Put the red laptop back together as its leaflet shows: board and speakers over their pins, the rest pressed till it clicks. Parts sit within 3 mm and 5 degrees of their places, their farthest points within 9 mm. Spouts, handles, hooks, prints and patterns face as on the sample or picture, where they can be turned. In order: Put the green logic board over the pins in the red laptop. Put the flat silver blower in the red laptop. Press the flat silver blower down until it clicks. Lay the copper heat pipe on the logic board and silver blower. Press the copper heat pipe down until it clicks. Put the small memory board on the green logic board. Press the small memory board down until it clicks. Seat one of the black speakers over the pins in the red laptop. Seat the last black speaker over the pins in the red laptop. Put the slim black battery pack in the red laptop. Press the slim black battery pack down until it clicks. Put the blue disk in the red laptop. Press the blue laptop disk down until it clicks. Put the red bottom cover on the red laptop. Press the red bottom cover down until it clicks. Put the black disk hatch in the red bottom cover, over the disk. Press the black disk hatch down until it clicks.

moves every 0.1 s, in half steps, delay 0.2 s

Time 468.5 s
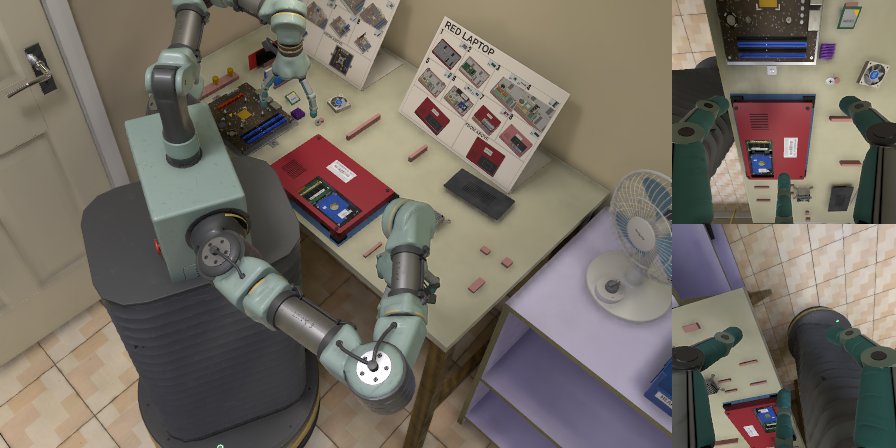C552 R536787430500600500400500502104t500440647i552530647m449530647e521737361 L477787576500600500527500596134t500575646i565463647m435463646e418733614

hold
B500499506
B500498516
B500496530
B500495541
B500494552
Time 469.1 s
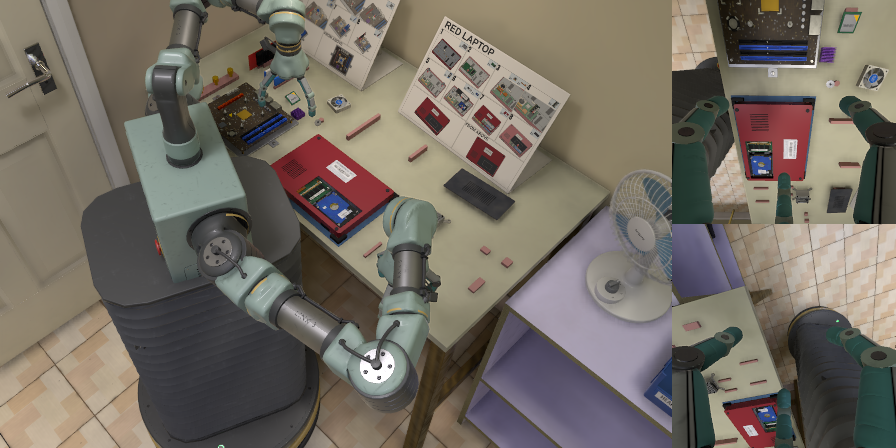C552 R537787431500600500400500500104t500440647i552530647m449530647e523737363 L475787577500600500526500597134t500575646i565463647m435463646e416733614

B501493562
B501491570
B501490576
B501490580
B501490584
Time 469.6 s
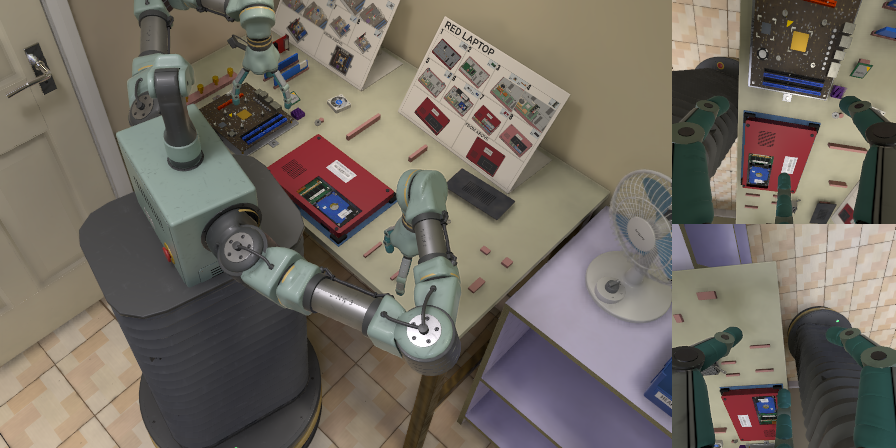C552 R544787450500600500402500481104t500440647i552530647m449530647e543737380 L456787581500600500507500600134t500575646i565463647m435463646e390733606

B501490584
B501490582
B501490578
B500491573
B500492566
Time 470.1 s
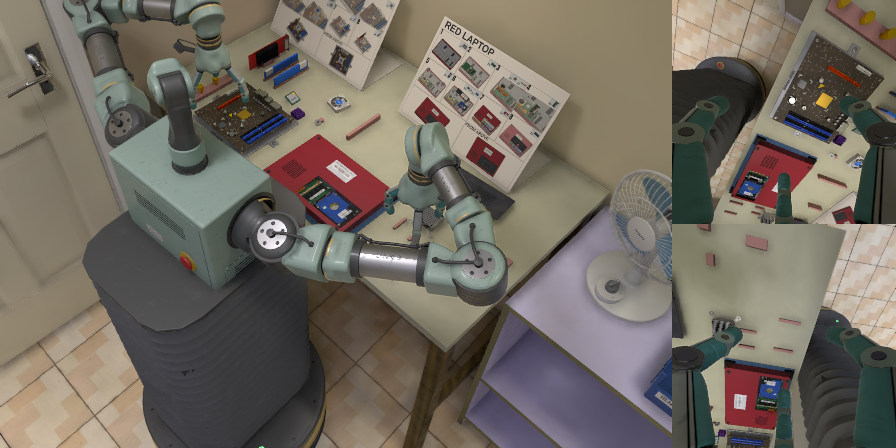C552 R547787480500600500411500454104t500440647i552530647m449530647e566737413 L426787581500600500478500598134t500575646i565463647m435463646e356733586

B501493557
B501494547
B500496536
B500497523
B500499511
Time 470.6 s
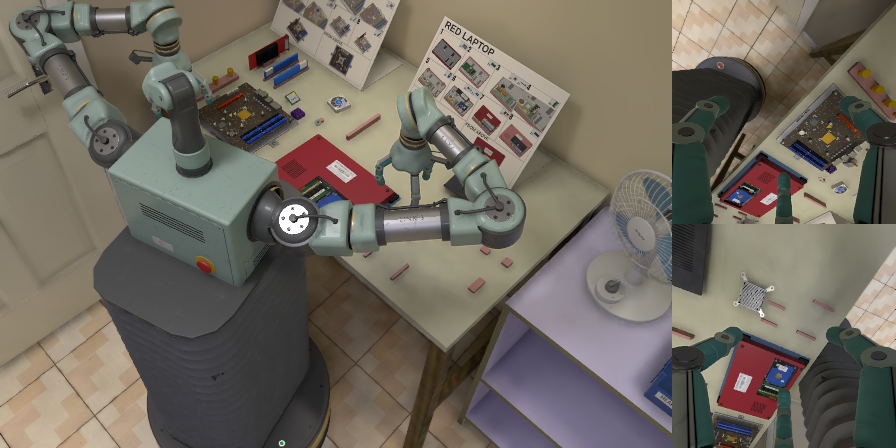C552 R544787503500600500423500436104t500440647i552530647m449530647e578737442 L404787574500600500457500590134t500575646i565463647m435463646e334733564

hold
hold
hold
hold
E495500
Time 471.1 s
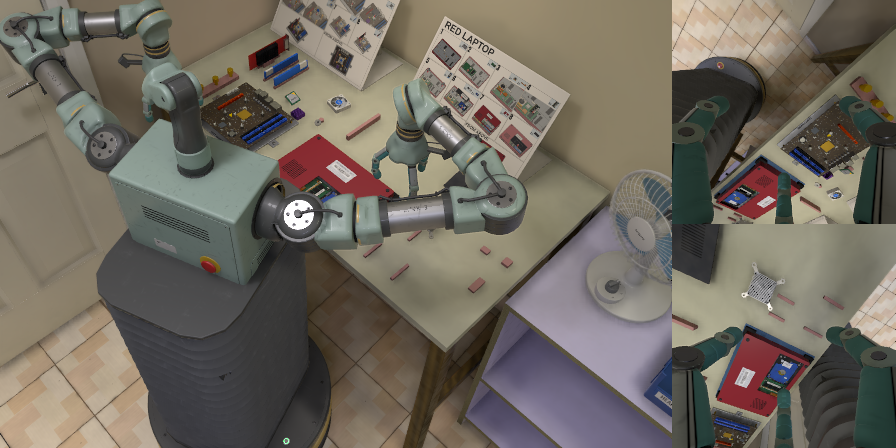C552 R543787507500600500426500433104t500440647i552530647m449530647e579737447 L399787573500600500453500589134t500575646i565463647m435463646e330733560

E479500
E453500
E422500
E391500
E364500
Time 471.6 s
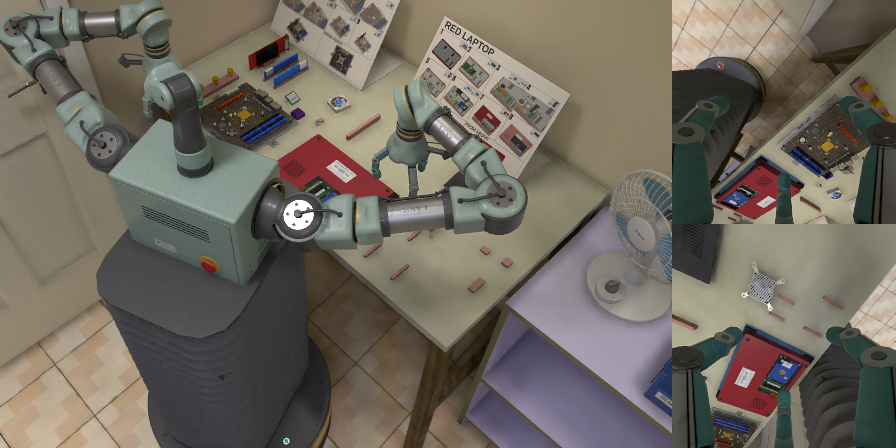C552 R543787507500600500426500433104t500440647i552530647m449530647e579737447 L399787573500600500453500589134t500575646i565463647m435463646e330733560

E344500
E331500
E327500
E331500
E344500
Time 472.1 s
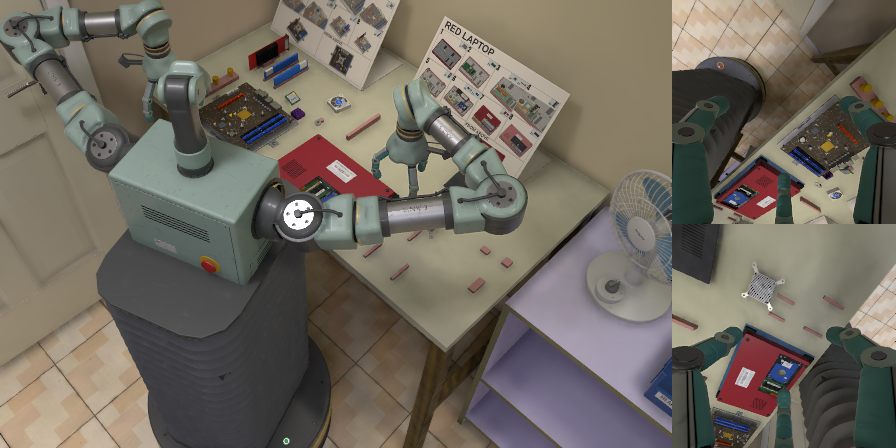C552 R543787507500600500426500433104t500440647i552530647m449530647e579737447 L399787573500600500454500589134t500575646i565463647m435463646e331733560

E364500
E390500
E422500
hold
hold
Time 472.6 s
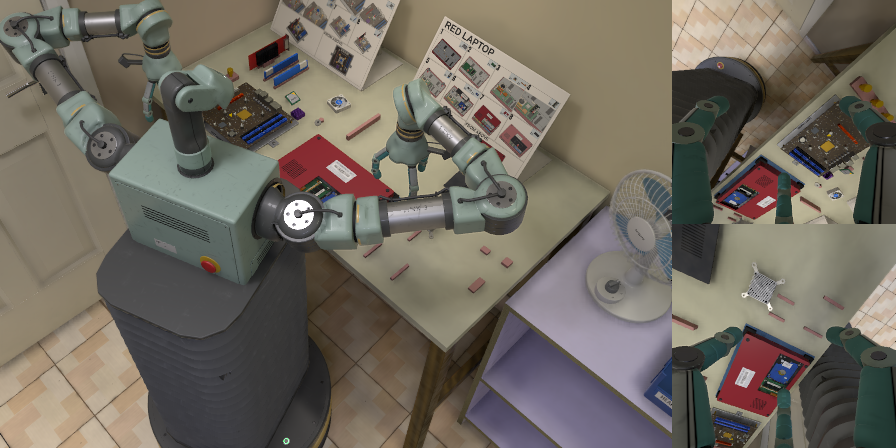C552 R543787507500600500426500433104t500440647i552530647m449530647e579737447 L399787573500600500454500589134t500575646i565463647m435463646e330733560

hold
hold
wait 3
R503500502500496500500
R510504507500488500500
R527516518500472500500
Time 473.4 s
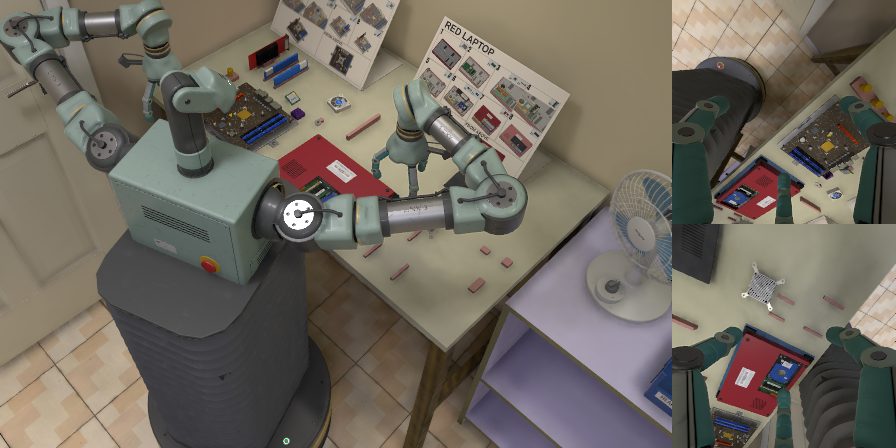C552 R543787507500600500426500433104t500440647i552530647m449530647e579737447 L399787573500600500453500589134t500575646i565463647m435463646e330733560

R544526531500454500500
R561538545500438500500
R573544553500426500500
R580548557501418498500
R583550560501416498500
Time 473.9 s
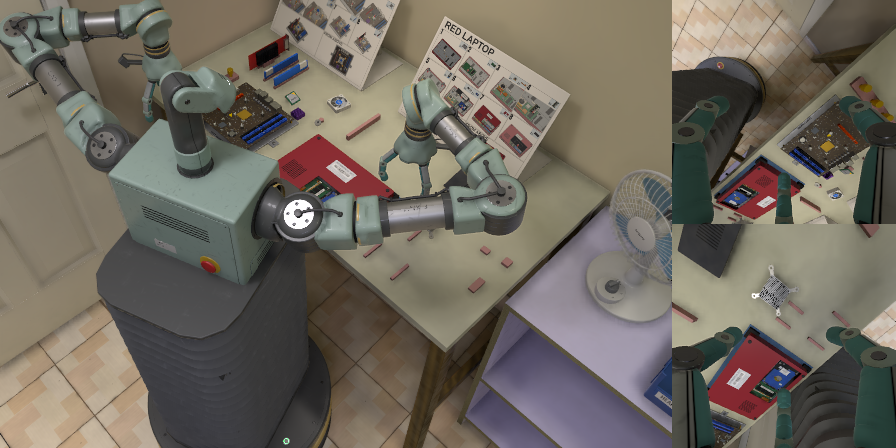C552 R549791512500600500443500418104t500440647i552530647m449530647e579738448 L399787573500600500453500589134t500575646i565463647m435463646e330733560

R583550560501414498500
R581550558501414498500
R581550558501414498500
R580548560503414499500
R583548560501416498500
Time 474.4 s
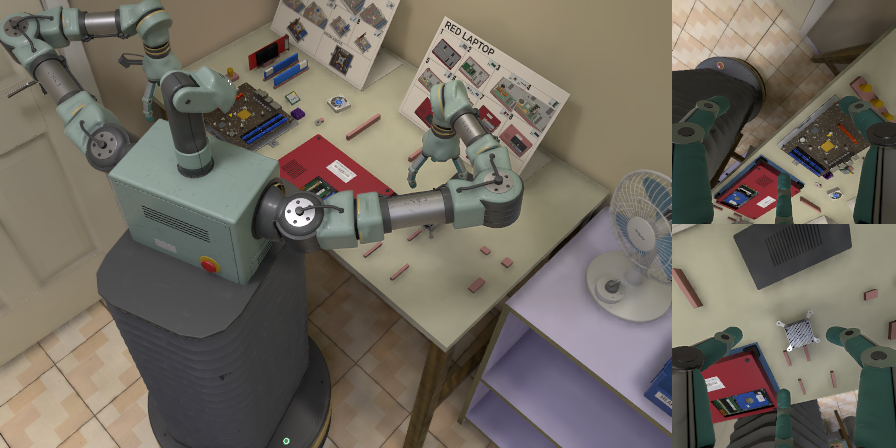C552 R566802524500600499498499400104t500440647i552530647m449530647e579741455 L400787573500600500454500589134t500575646i565463647m435463646e330733560

R581548558500416500500
R575546554501422498500
R565540547503432499500
R545528534503450499500
R527514520501468498500
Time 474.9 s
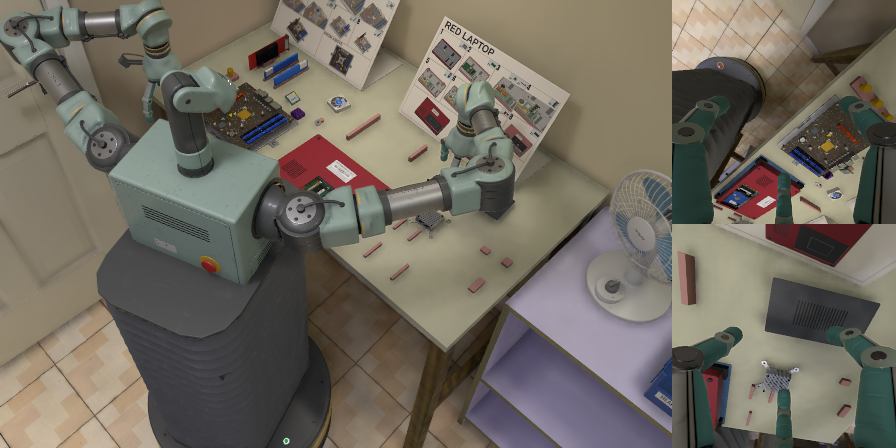C552 R583812537500600499555500417104t500440647i552530647m449530647e578743467 L400787573500600500453500589134t500575646i565463647m435463646e330733560

R512504508
hold
R501498498
hold
hold
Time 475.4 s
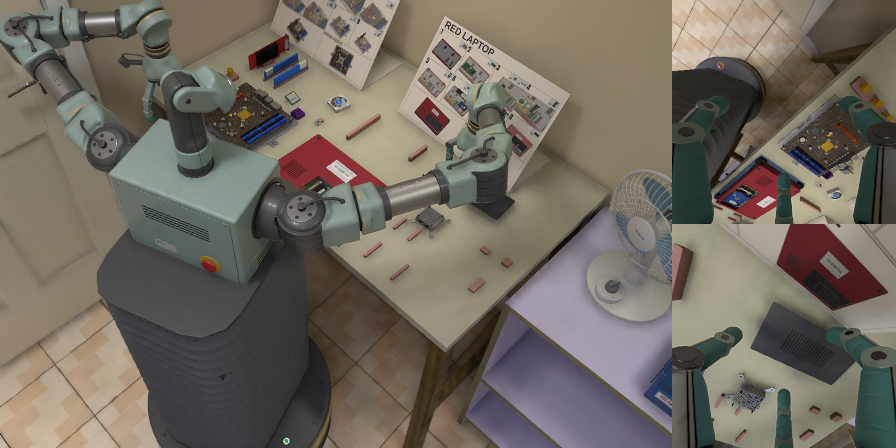C552 R590816542500600500573500432104t500440647i552530647m448530647e576745473 L399787573500600500454500589134t500575646i565463647m435463646e330733559

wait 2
R498498499
R498502499
R497512501500498500500
R499522502
R499534502
R499542502
R497542501
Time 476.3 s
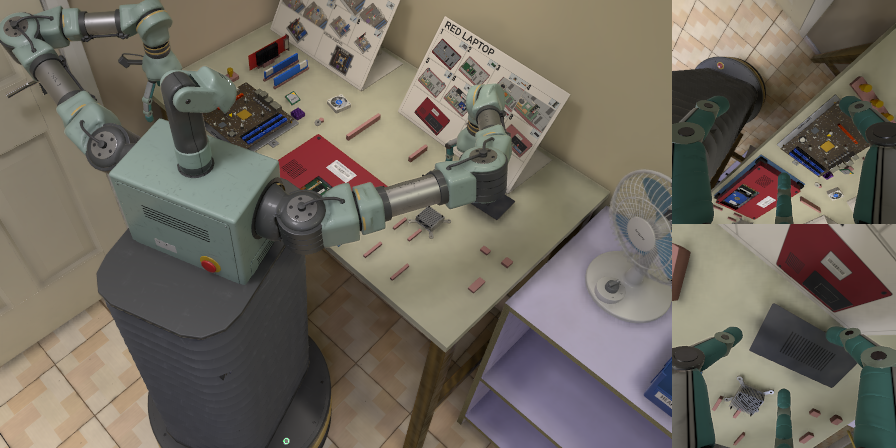C552 R590818542500600500574500432104t500440647i552530647m448530647e576746474 L399787573500600500453500589134t500575646i565463647m435463646e330733559

R498538499
R498524499
R498514499
hold
hold
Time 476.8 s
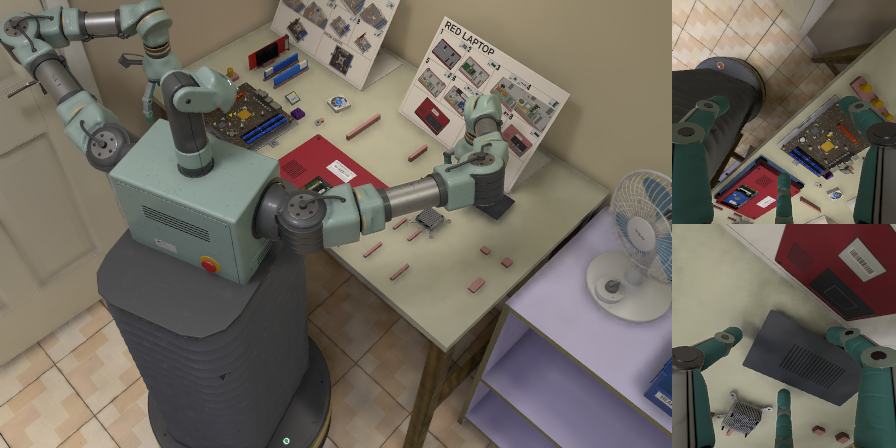C552 R590827543500600500574500433104t500440647i552530647m448530647e576750475 L400787573500600500454500589134t500575646i565463647m435463646e330733559

hold
hold
R499498497
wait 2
Rt500509500i493496500m507496500
R499496497500498500500t500513500i490494500m510494500
Ri490494500m510494500
Ri501500500m499500500
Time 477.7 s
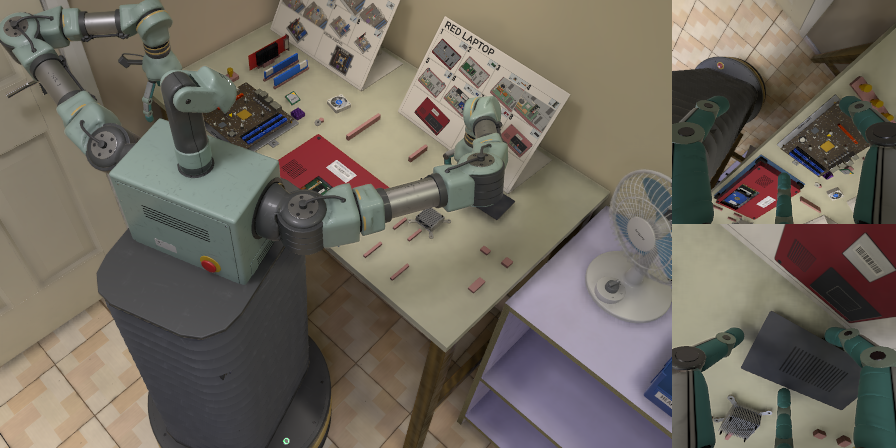C552 R590828543500600500574500433096t500445647i549528647m452528647e576751475 L399787573500600500453500589134t500575646i565463647m435463646e330733559

Rt500503500i502502500m498502500
Rt500506500
Rt500512500
Rt500508500i499500500
Rt500500499i494496500m505497500
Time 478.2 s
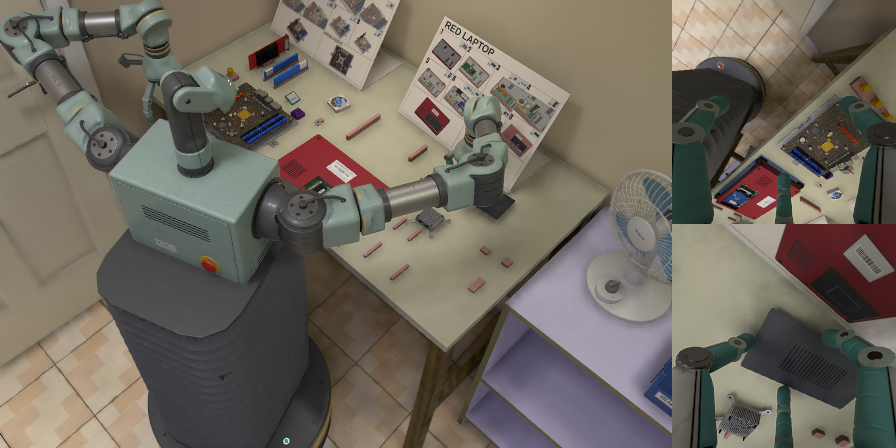C552 R590828543500600500574500433086t500456647i548528647m453527647e576751475 L399787573500600500453500589134t500575646i565463647m435463646e330733559

Rt500500499i491495500m508495500
Rt500504499i489494499m512494499
Rt500506499i489494499m511494499
Rt500505499m510495499
hold
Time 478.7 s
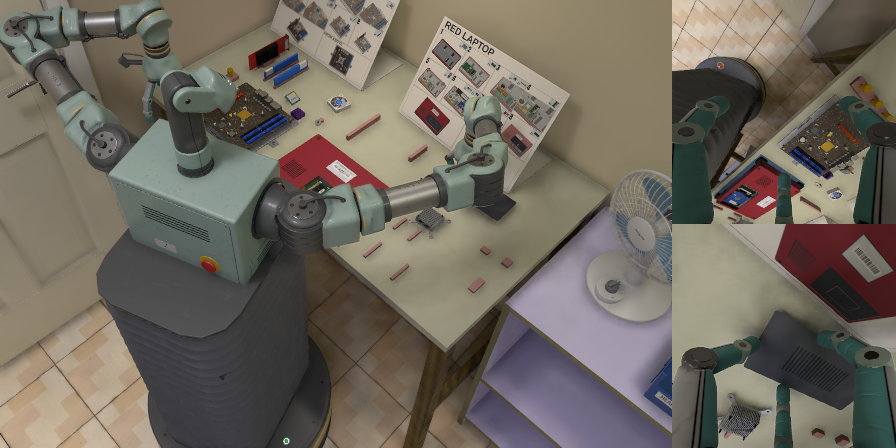C552 R590827543500600500574500433075t500463646i544524647m456523647e576751475 L399787573500600500454500589134t500575646i565463647m435463646e330733559

hold
R499494497
R495486497
R477468495
R454454494
R417452491e502466487
R386464487500502500500
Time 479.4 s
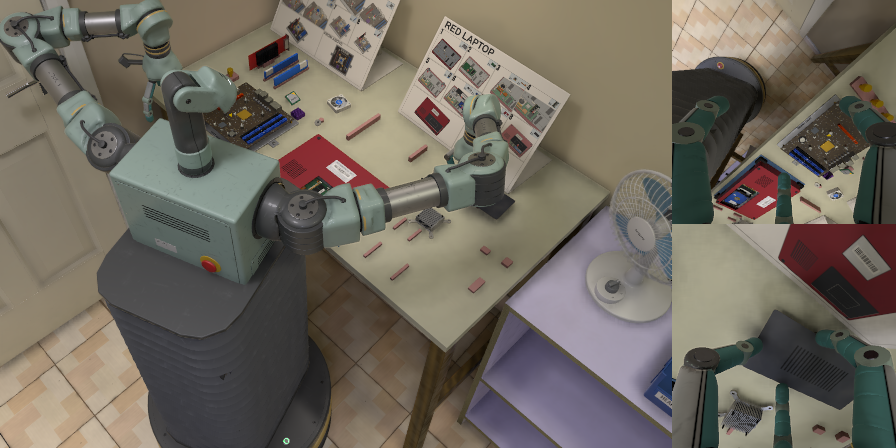C552 R588825542500600500574500433074t500464646i544523647m456522647e576750475 L400787573500600500453500589134t500575646i565463647m435463646e330733560

R366478486
R357488484
R357494484500502500500
R355496483
R355498483502502501500
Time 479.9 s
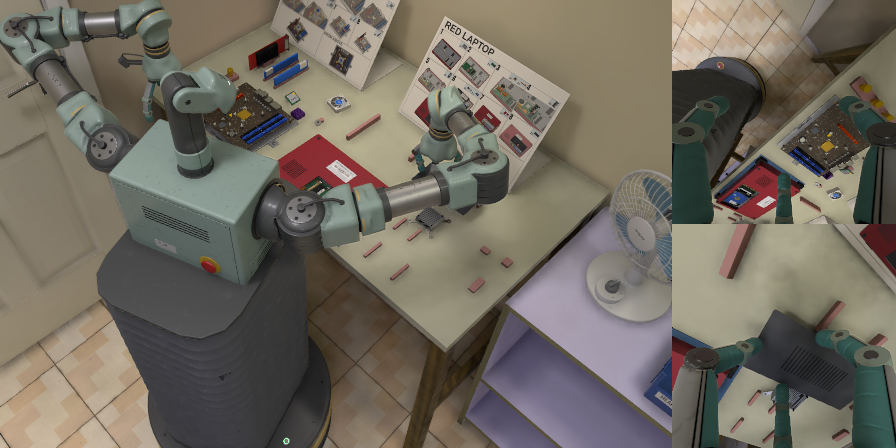C552 R564819540501600500574499433074t500464646i544523647m456522647e577745472 L399787573500600500453500589134t500575646i565463647m435463646e330733559

R355496483
R355496483
R355496483499502502500
R357498484
R357498484500504500500
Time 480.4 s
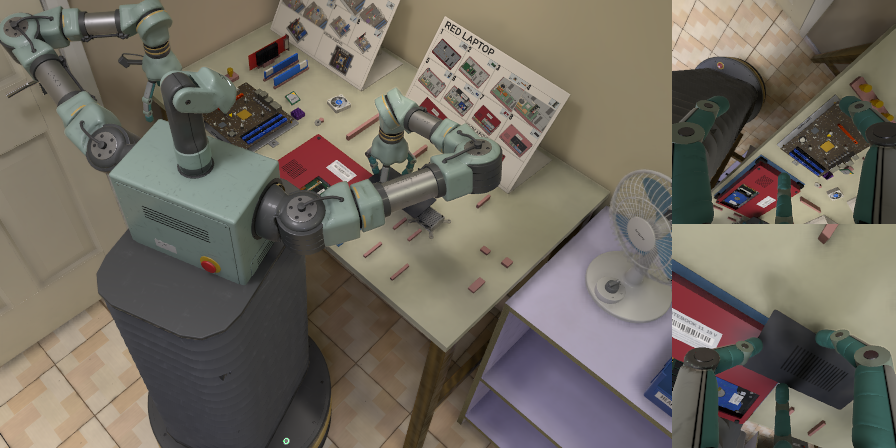C552 R534819537501600501573500432074t500464646i544523647m456522647e574745479 L399787573500600500453500589134t500575646i565463647m435463646e330733560

R357498484
R360498484
R374496484
R393496487
R426496489
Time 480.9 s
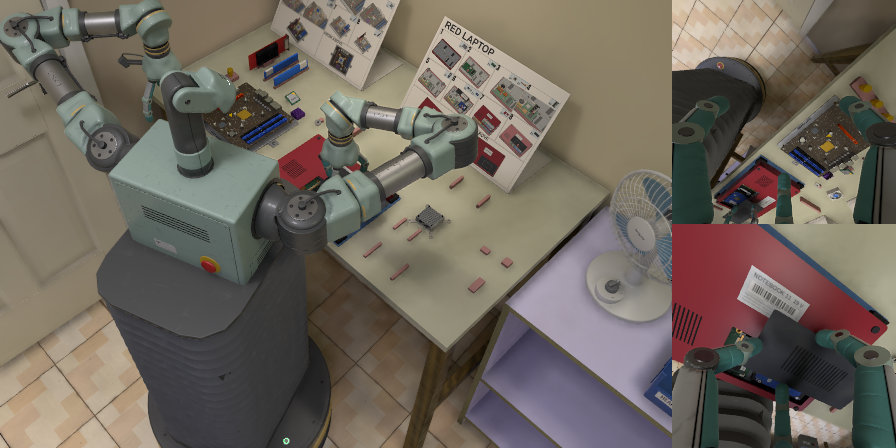C552 R505819534501600501572500431073t500464646i544523647m456522647e565747498 L399787573500600500453500589134t500575646i565463647m435463646e330733560

R455498492
R480498494
hold
hold
hold
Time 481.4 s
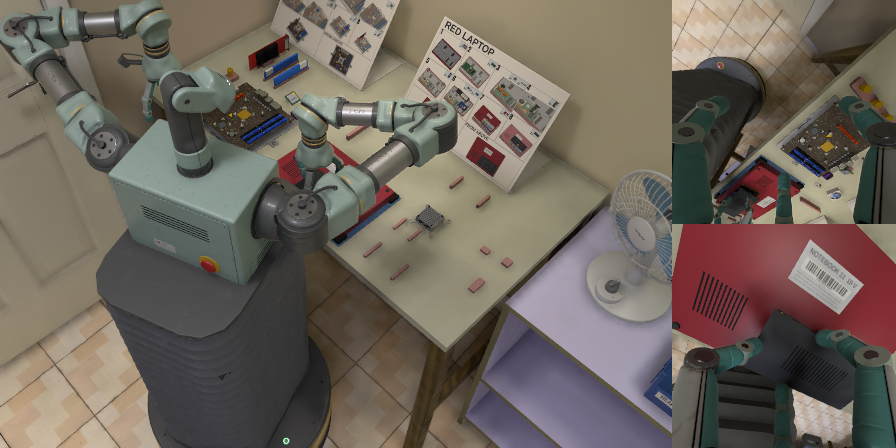C552 R492819533501600501572500430073t500464646i544523647m456522647e557748509 L399787573500600500453500589134t500575646i565463647m435463646e330733560

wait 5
R504498498
hold
hold
hold
hold
R499500497500502500500
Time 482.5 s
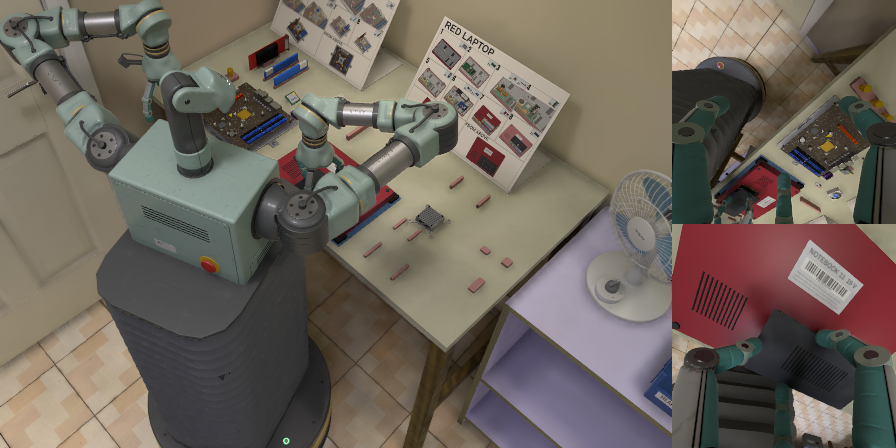C552 R492819533501600501572500431073t500464646i544523647m456522647e557748509 L399787573500600500453500589134t500575646i565463647m435463646e330733559

R502502497
R502508497
R503514495
R502520497
R502520497
R501516498
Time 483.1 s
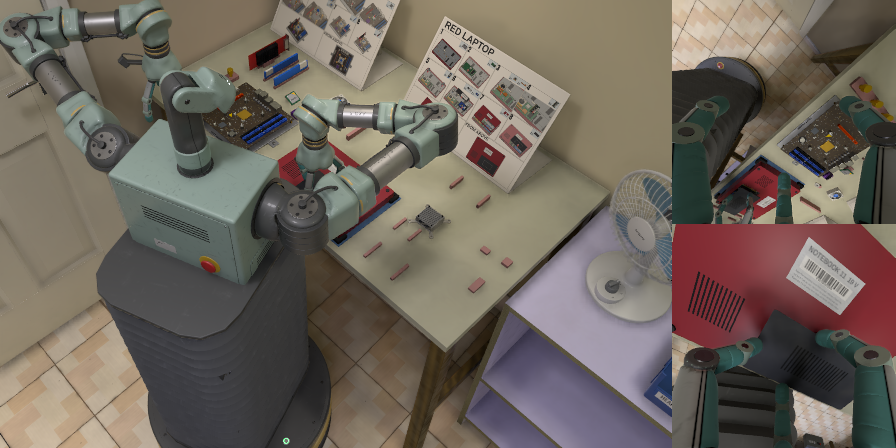C552 R492821533501600501571500430073t500464646i544523647m456522647e557749509 L399787573500600500453500589134t500575646i565463647m435463646e330733559

R501510498
hold
hold
hold
hold
R501498496500500500500
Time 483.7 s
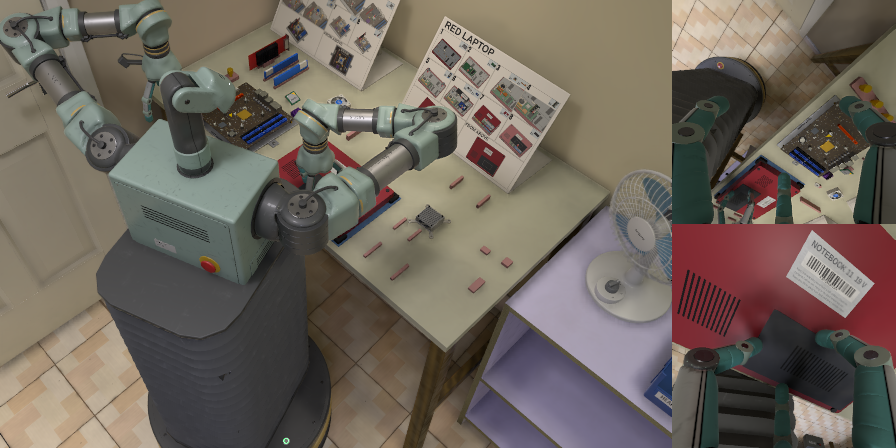C552 R492824533501600500571500430073t500464646i544523647m456522647e557752509 L399787573500600500453500589134t500575646i565463647m435463646e330733559

hold
hold
R501498498
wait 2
Rt500501500i491498499m509498499
Rt500492501i497501500m503501500
Rt500483501i503504500m497505500
Rt500481501i505506500m495506500
Rt500487500m495507500
Rt500495500m496505500
Ri501501500m498501500
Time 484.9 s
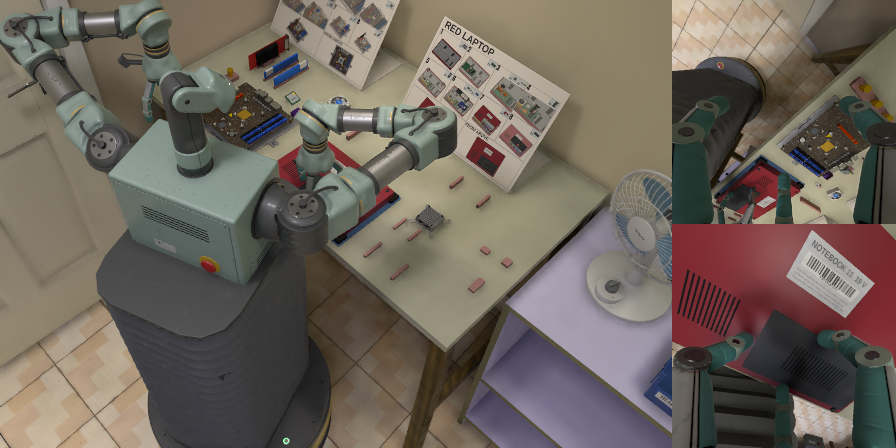C552 R493824533501600500571500430087t500449647i546526647m455525647e557752509 L399787573500600500454500589134t500575646i565463647m435463646e330733560

hold
Rm500499500
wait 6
R499492497
R499488497
R499484497
R502488497
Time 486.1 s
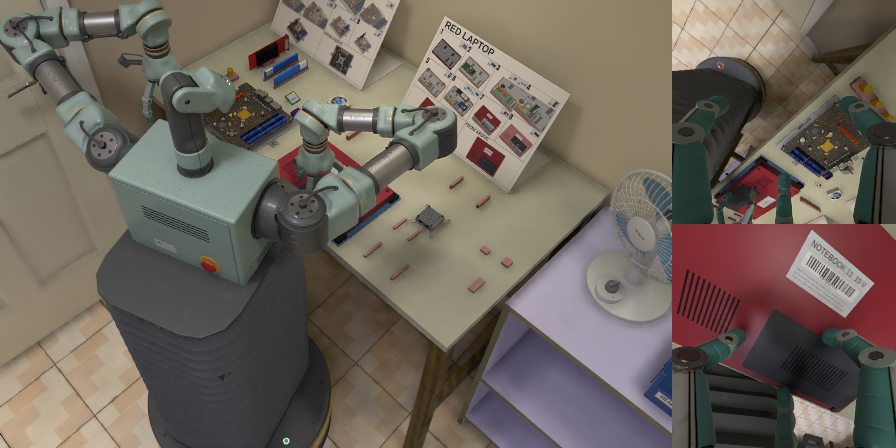C552 R493823533501600500571499430096t500444647i548528647m451528647e557752509 L399787573500600500453500589134t500575646i565463647m435463646e330733559

R502492497
hold
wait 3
R503498495t500508500i493496500m507496500
R508498491t500511500i490494500m510494500
R519498479t500510500i490494500m510494500
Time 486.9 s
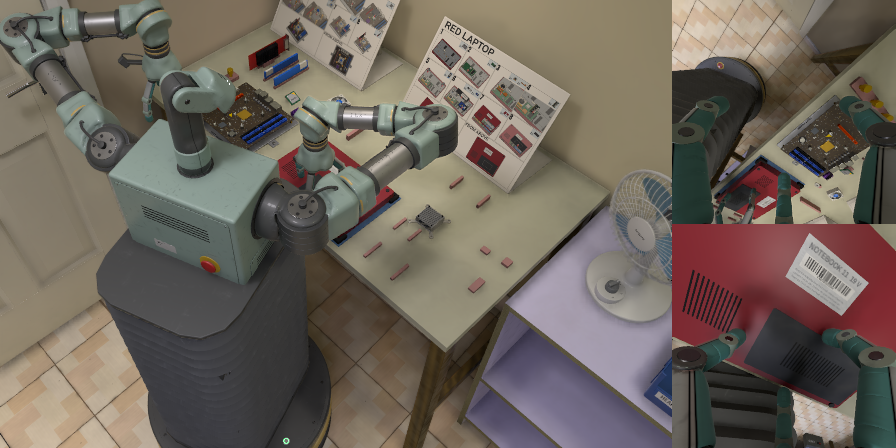C552 R493822533501600500571499430096t500444647i548528647m451528647e557750509 L399787573500600500453500589134t500575646i565463647m435463646e330733559

R530498469499500502500t500509500i491495500m509495500
R538498460t500506499i492495499m508495499
R539496459t500502500i498499500m502499500
R532496466t500507499i492496499m508496499
R520498477t500501500i501500500m500500501
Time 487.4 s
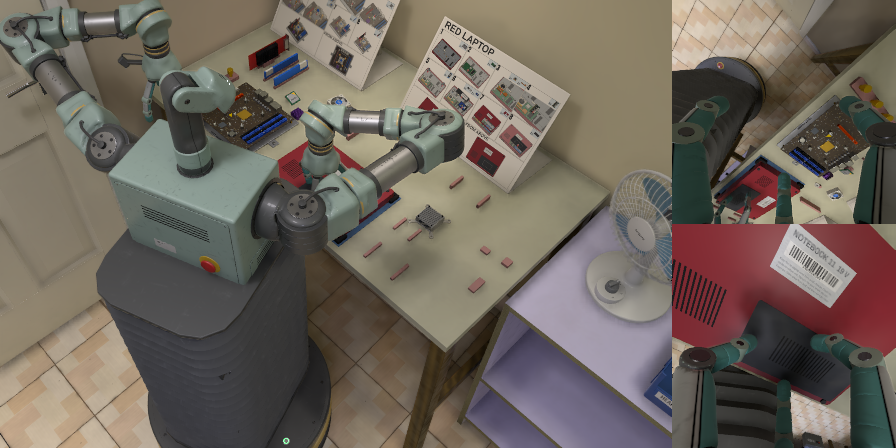C552 R497822529500600500571500430067t500458647i535521646m464521647e561750504 L399787573500600500453500589134t500575646i565463647m435463646e330733559

R509498489
Rm497501500
hold
hold
hold
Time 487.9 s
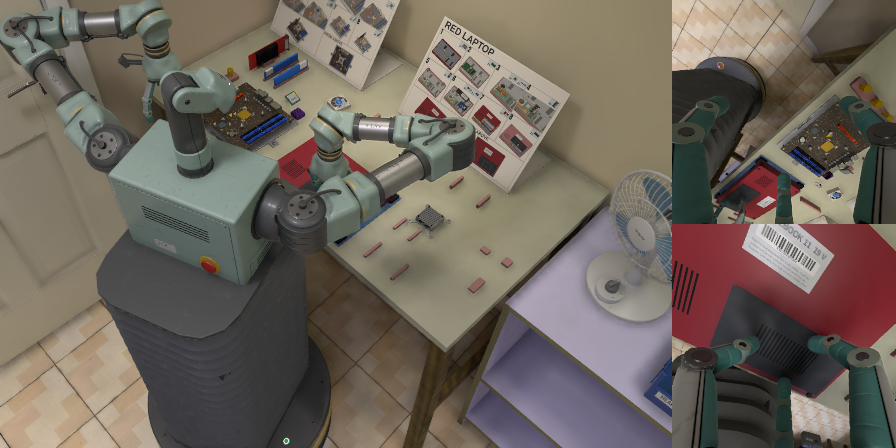C552 R501822525500600500571500430063t500460646i534520646m466520647e565750499 L399787573500600500453500589134t500575646i565463647m435463646e330733559

R502506497t500498500i502501500m498501500
R501512498
R499520497m499501500
R499522497
R499524497
R501530496i500500501
R502532497t500498500
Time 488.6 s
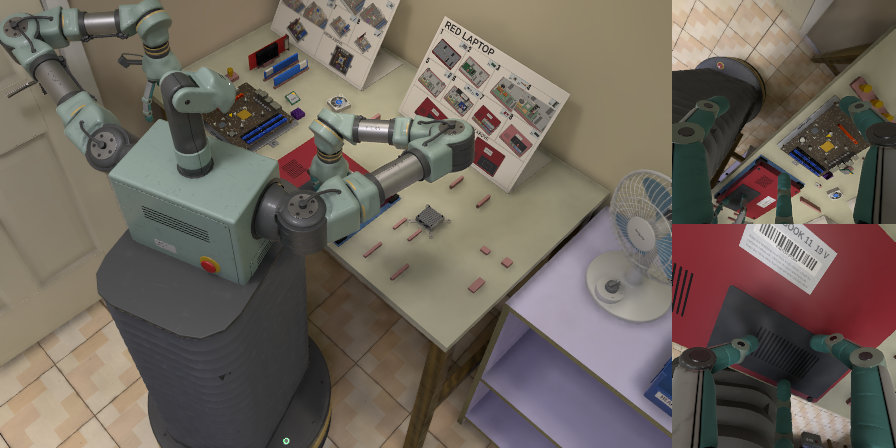C552 R501823525500600500571500430067t500459646i536521646m464521646e565751499 L399787573500600500454500589134t500575646i565463647m435463646e330733560

R502532497t500498501m500500502
R502530497499500502500i500500502
R502528497t500498502m500500503
R503520495t500497502
R503510495
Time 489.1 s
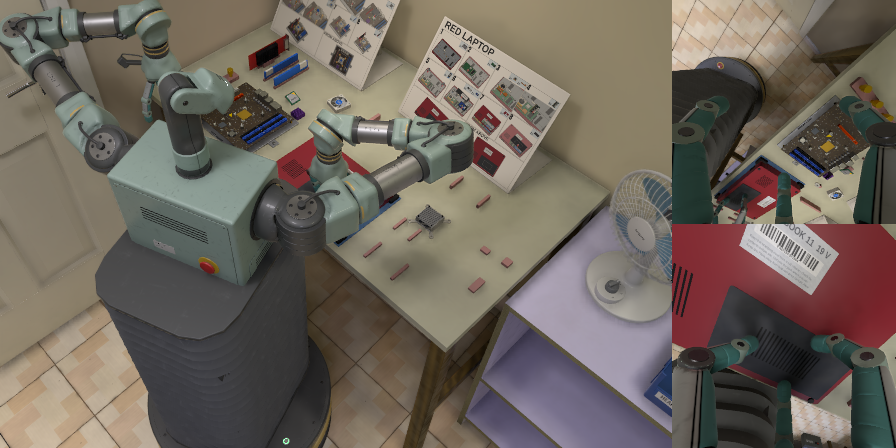C552 R501824525500600500571500430067t500459646i536521645m464521645e565752499 L399787572500600500453500589134t500575646i565463647m435463646e331733560

R502500497i500500502
R501490496t500497501i500500502m499500502
R501490496
Rt500500499
Rt500501499i500500499m500500499
